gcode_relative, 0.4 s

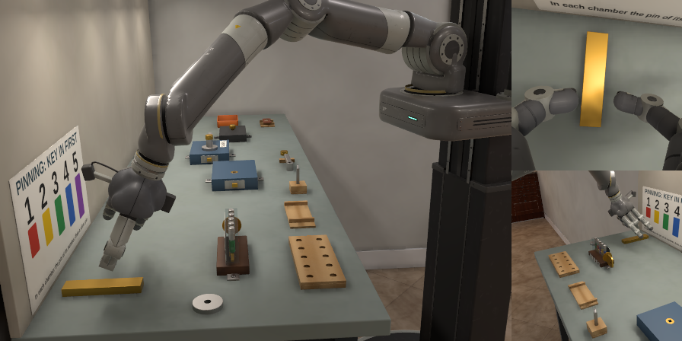R 856 205 74, 44 -14 -89, -21 -98 5, 36, tips 0 -31 158, 30 124 158, 0 28 160, -30 124 157. Base. Camera 850 1132 504, -27 -92 -30, -96 29 -3

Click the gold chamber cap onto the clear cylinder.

G91 G1 X14.0 Y-3.1 Z-40.9 A-0.2 B0.2 C-1.5 S35.4
